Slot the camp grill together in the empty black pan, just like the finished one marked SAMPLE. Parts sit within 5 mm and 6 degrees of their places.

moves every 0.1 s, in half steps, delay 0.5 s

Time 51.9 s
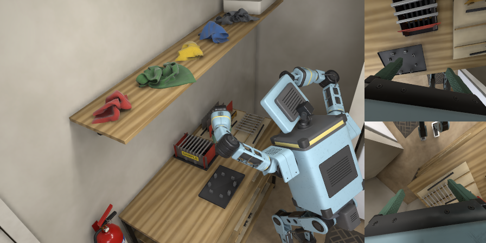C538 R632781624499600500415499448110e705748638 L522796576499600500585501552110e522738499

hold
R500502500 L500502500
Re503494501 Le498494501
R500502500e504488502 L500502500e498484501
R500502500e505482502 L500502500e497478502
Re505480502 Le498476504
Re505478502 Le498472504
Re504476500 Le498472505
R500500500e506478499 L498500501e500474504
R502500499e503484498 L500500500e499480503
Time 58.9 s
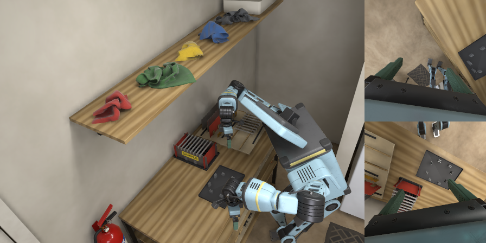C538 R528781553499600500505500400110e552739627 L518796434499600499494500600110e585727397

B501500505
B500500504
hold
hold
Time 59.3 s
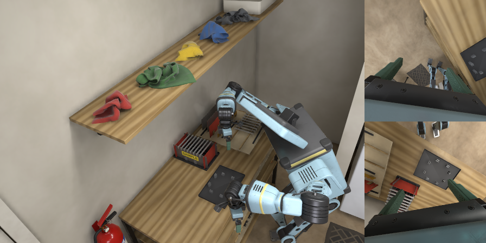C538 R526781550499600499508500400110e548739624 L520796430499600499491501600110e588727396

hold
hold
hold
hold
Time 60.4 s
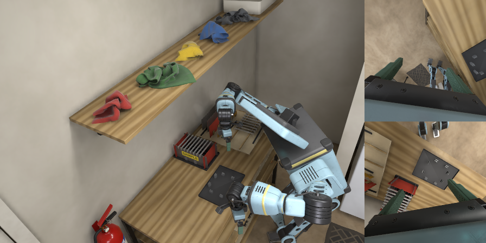C538 R526781548499600499510500400110e546739622 L521795428499600499490501599110e590727395

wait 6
R499502503 L504500500
R501510518500506500500 L527500503
R504518535500512500460 L554500506
R504524548500522500460 L584500510
R503530558500534500460 L601500512
R502534561500538500460 L588500510
R502534561500538500460e536524551 L563500506
R500534562500538500460e539522549 L531502503
R502532561500538500473
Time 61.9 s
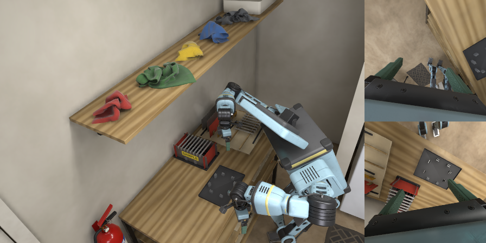C538 R526783552499600499506499400105e547741626 L527796429499600499490501599110e595728392

R502532561500538500500
R502532561500538500500
R502532561500538500500
R502532561500538500500
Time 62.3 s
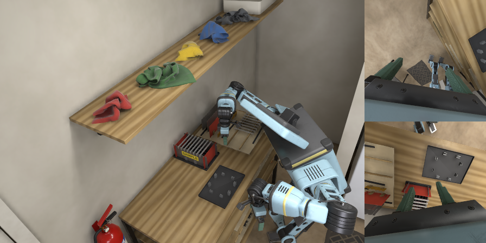C538 R526790565499600499478499402047e554747637 L546795431498600499490500599110e608731386

R502534561500538500500
R502534561500538500500
R502532561500536500500
R502532561500536500500
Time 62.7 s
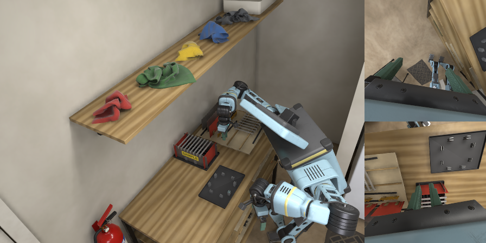C538 R527797579499600499451498413020e563754647 L547796431499600499490500599110e609732385

R502532561503538501500
R499532560503538501500
R499532560500538500500
R502532561500538500500
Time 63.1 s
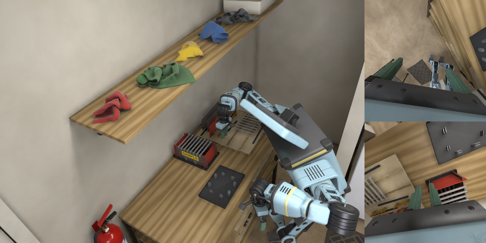C538 R527805592498600499428498431020e573762655 L547796431499600499490500599110e609732385

R503534563501538502500
R502534561501538502500
R501532559500538500500
R502532561500538500500
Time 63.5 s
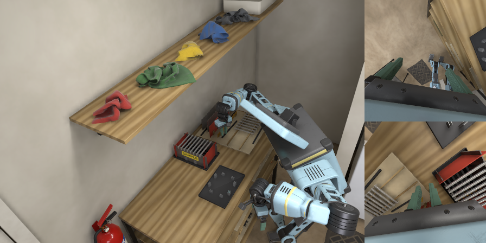C538 R527812606498600499411498455020e583769660 L547796431499600500490500599110e609732385

R500532562501538502500
R502532561501538502500e533518502
R502532561501536502500e530520499
R502532561500538500500e526518501
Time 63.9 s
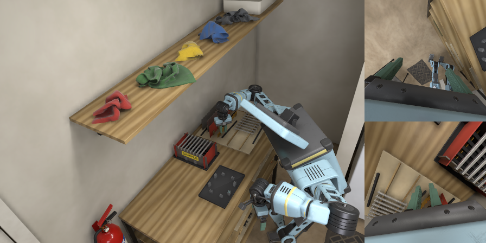C538 R528820621498600500401498486020e595775663 L547796431499600499490500599110e609732385

R500532562500538500500
R503536563502538499500
R501532559503536501500
R500530557501534502500
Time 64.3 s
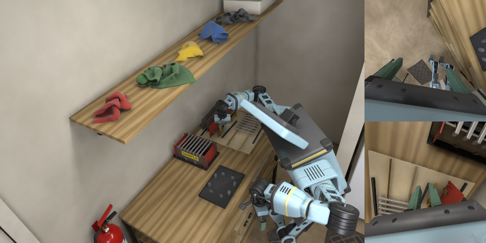C538 R528827635497600500401497516020e602779664 L547796431499600499490500599110e609732385

R502526549501526502500
R503520537500514500500
R500510521
hold
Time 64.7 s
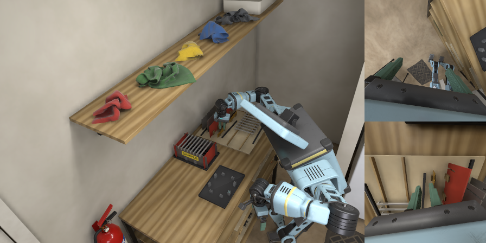C538 R529835649498600501410497543020e606781664 L547796431499600499490500599110e609732385

hold
hold
hold
R497518499499502498500
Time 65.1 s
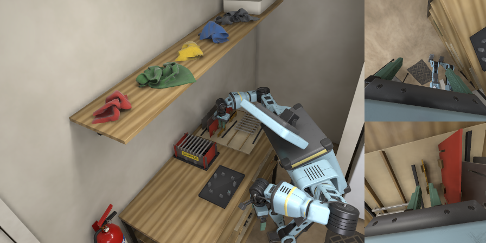C538 R529840658497600501418497557020e608782664 L547796431499600499490500599110e609732385

R495534498
R495536498499500498500 L500500500
R497530499
R500518500
hold
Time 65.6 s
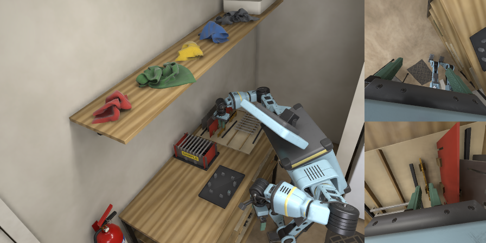C538 R529840658497600502418497557020e608781664 L547796431499600499490500599110e609732385

hold
R500500500498500501480
hold
hold
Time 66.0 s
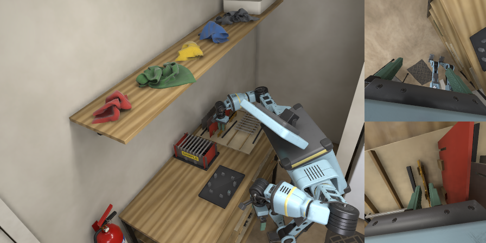C538 R528847658499600501418499558020e605781664 L547796431499600499490501599110e609732385

hold
hold
hold
R500476500e506506499
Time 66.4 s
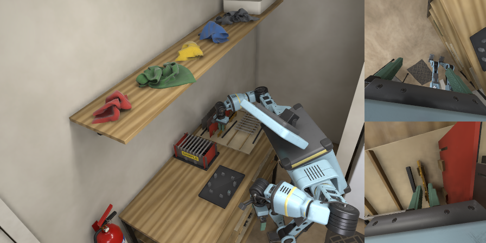C538 R528848658498600500418499558003e605781664 L547796431499600499490500599110e609732385

R499452498e504508500
R497434490e500502500
R497428479502498499500e496496500
R490432450502488499500e481490499
R485440421499478498500e465484499
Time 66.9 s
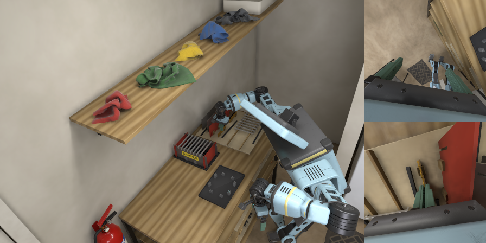C538 R528848658498600500418499558003e605781664 L547796431499600499490500599110e609732385

R483444409499472498500
R483446404500470500500
R482450402500468500500
R482458400499466498500
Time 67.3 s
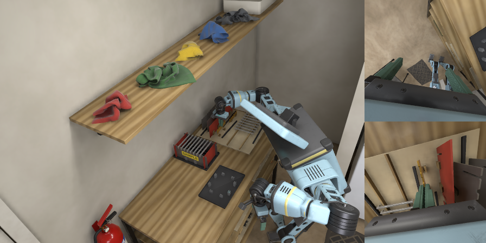C538 R527833655498600501417498556003e606781664 L547795431499600499490500599110e609732385

R482476395499466498500
R481494393498464501500
R480500392498464501500e428462470
R479500390499464498500e419458463
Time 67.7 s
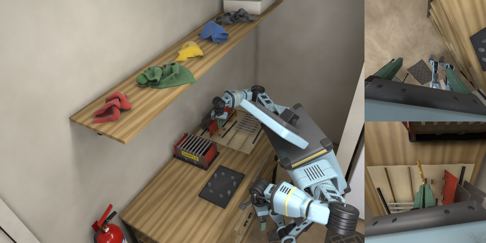C538 R523819632498600501406498534003e594775663 L547796431499600499490501599110e609732385

R479498390500464500500e417462455
R480500392498464501500e420468449
R480498392498464501500e421470441
R480500392499464498500e421472434
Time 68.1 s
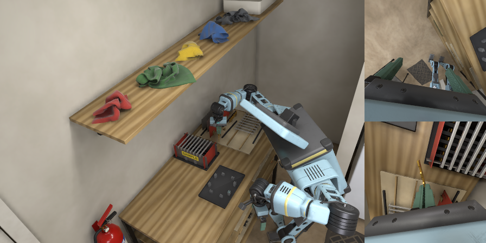C538 R519816611499600500401499511003e582770660 L547796431499600499490501599110e609732385

R480500392499464498500e423476424
R480502392500464500500e428484421
R480510392498464501500e435490417 Le499504498
R481522393498466501500e441494416
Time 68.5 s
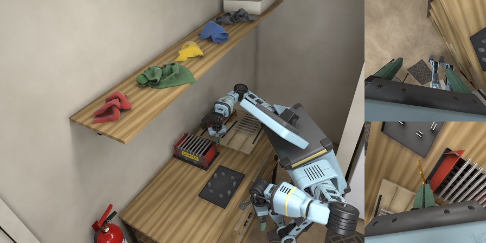C538 R515816586499600500401499483003e564761650 L547796431499600499490501599110e609732385

R483538401500468500500
R481546405500468500500
R482556407498468501500
R484558406498468501500
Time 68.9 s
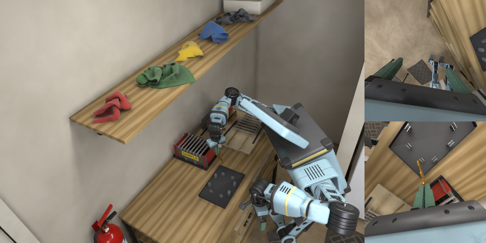C538 R510817562500600500410500456003e547756634 L546795431499600499490501599110e609731385

R483556409500470500500
R483552413500472500500e477528410
R487540432499480503500
R492528454499490503500
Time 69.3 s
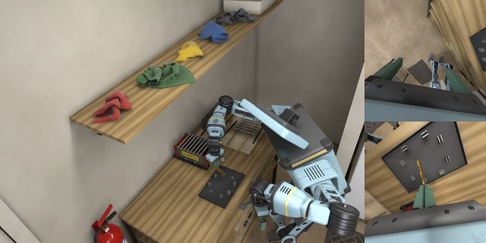C538 R506827537500600500426500433003e531760609 L547796431499600499490501599110e609732385

R494514478
R499504494
R498500501
hold
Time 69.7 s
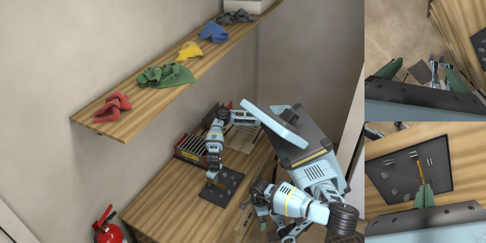C538 R503838518500600501441500419003e526766590 L547796431499600499490501599110e609732385

R498502501
R499514498
R500528496497500499500
R500530496
R501526497
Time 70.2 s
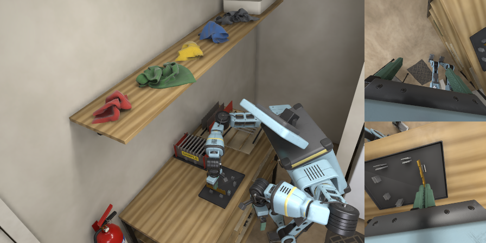C538 R502840515499600500442500418003e525768587 L547796431499600499490501599110e609732385

R502524499
R500524500
R500516500
hold
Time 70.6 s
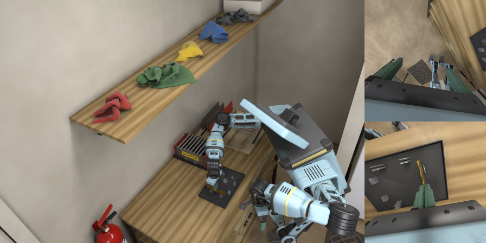C538 R502845515500600499442499418003e525771587 L547796431499600499490500599110e609732385

hold
R500500500
hold
hold
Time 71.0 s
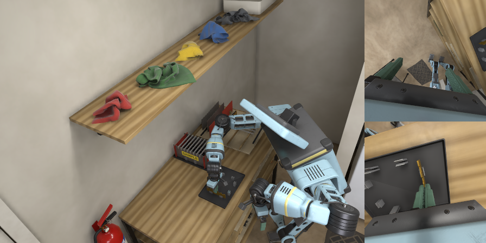C538 R502850515500600499442499418003e525773586 L547796431499600499490500599110e609732385

hold
R500500500500500500511
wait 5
R500492500
R500470500
R502450508500500500506
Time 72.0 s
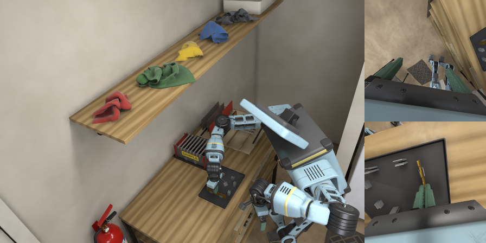C538 R502850515500600499442499418003e525773586 L547796431499600499490500599110e609732385

R507448524500502500500
R513456548500506500500
R523468577500516500500
R530476598500524500500
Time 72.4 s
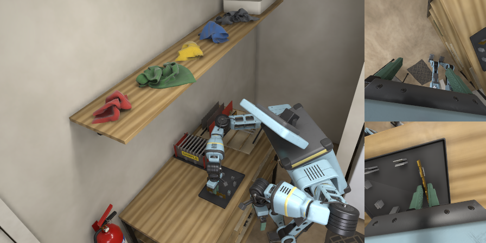C538 R502849515500600499442499418014e525773586 L547796431499600499490500599110e609732385

R532480606500526500500e534478605
R531482604502526499500e540482599
R531482604502526499500e548484597
R532482606499528498500
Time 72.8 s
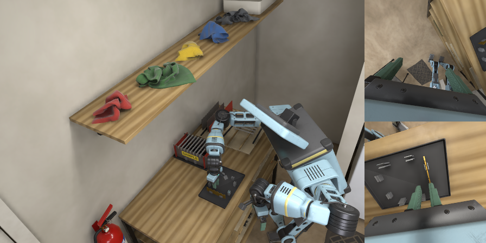C538 R504839520499600499441499420020e526767593 L547796431499600500490500599110e609732385

R530480605499528498500
R530482605502526499500
R531480604502526499500
R531480604500528500500
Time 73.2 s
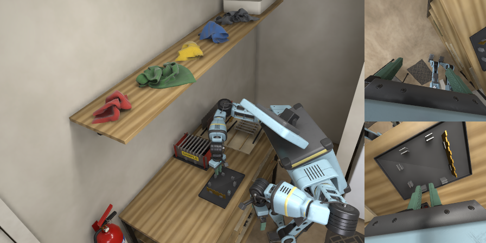C538 R511833545499600499425498434020e536762621 L547796431499600500490500599110e609732385

R531480604500528500500
R530482605502526499500
R530484605502526499500
R531488604500526500500
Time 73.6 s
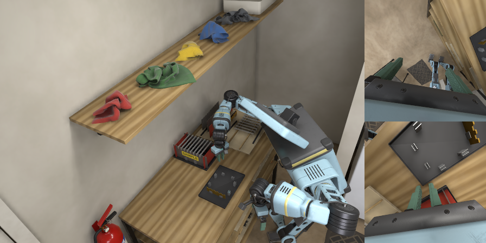C538 R518829569498600499413498451020e553763642 L547796431499600500490500599110e608732385

R531498604501526502500
R531510604503528501500
R530516605502528499500e598542518
R530518605500526500500e593544510
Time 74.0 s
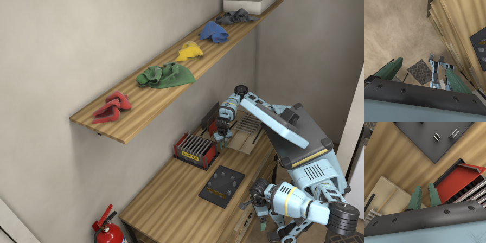C538 R525825592498600499405498470020e575768657 L547796431499600500490500599110e609732385

R530518605500526500500e584544503
R531518604502526499500e577540498
R531520604502526499500
R530518605503528501500
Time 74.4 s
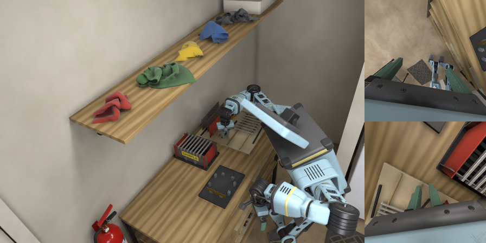C538 R532825616497600499400497491020e598777664 L547796431499600500490500599110e609732385

R530518607503528501500
R530518605500526500500e543516492
R530518605500526500500e536518491
R530518607503528501500e526514492
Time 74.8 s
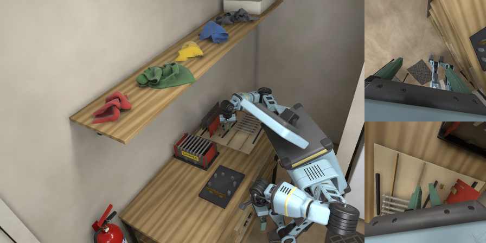C538 R538829636497600499400497509020e612784664 L547795431499600500490500599110e609732385

R530516605503528501500e518508495
R531518604503526501500e510506497
R529518603503526501500e502502499
R525520594500522500500
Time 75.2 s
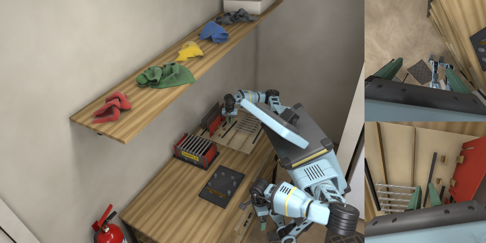C538 R545833659497600500404497529020e624788662 L547796431499600499490500599110e609732385

R518518568500512500500
R510514542503504501500
R504506519
hold
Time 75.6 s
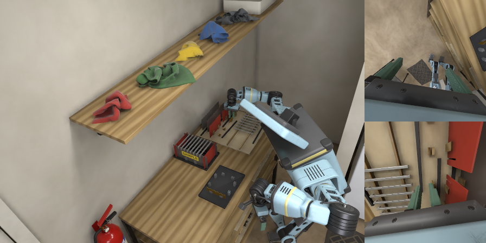C538 R552837683496600501412497548020e628791661 L547796431499600499490500599110e609732385

R500500500
hold
R498506501
R498520501
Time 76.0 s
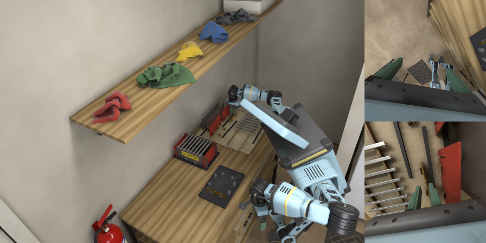C538 R557841699496600501418496557020e627790661 L547796431499600499490500599110e608732385

R498530501e497508499
R498530501e499510498
R500524500
R502512499
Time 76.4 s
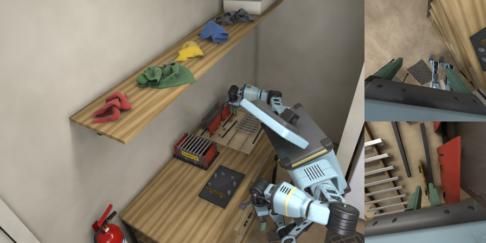C538 R557841699496600502418496557020e627789661 L547796431499600499490500599110e608732385

hold
hold
R500500500500502500480
hold
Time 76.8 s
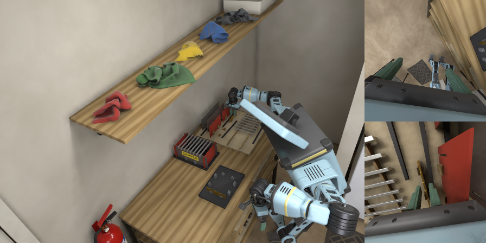C538 R556848700496600502418496557020e626791661 L547796431499600499490501599110e609732385

hold
hold
R498500501
hold
hold
